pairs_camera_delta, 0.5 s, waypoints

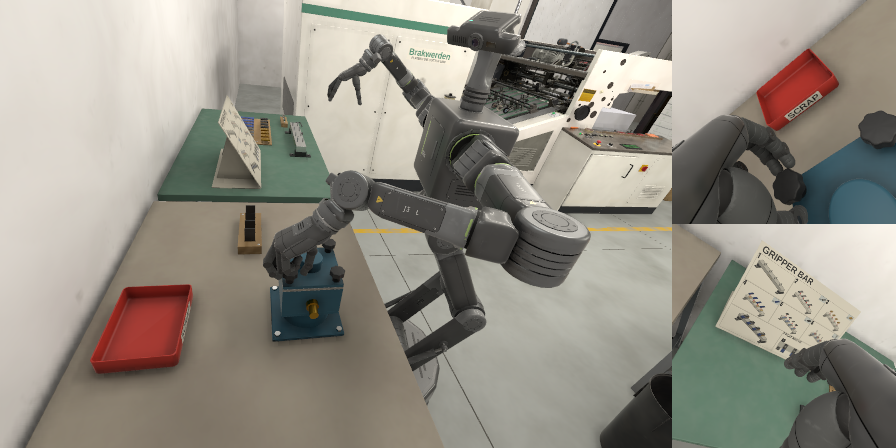R 36 -488 1268, -13 83 54, -99 -12 -5, 96, tips 15 -12 123, 21 106 124, 4 106 125, -13 107 122, -28 104 102. L -93 97 672, -12 83 54, 97 -1 24, 37, tips 15 -21 124, 24 -72 125, 7 -73 125, -10 -41 65, -22 -40 58. Base. Camera 641, 13 -83 -54

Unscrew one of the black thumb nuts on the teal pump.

R: position x=-1 y=+0 z=+1 | L: position x=-1 y=+1 z=-2 rotation rx=-5.7 ry=+39.7 rz=+26.2 grip=-1 thumb thumb_x=+1 thumb_y=+0 thumb_z=+0 index index_x=+0 index_y=+0 index_z=+0 middle middle_x=+0 middle_y=+0 middle_z=+0 ring ring_x=+0 ring_y=+0 ring_z=+0 little little_x=+1 little_y=+1 little_z=+2 | base forward=-1 left=-1 turn_left=+0.0
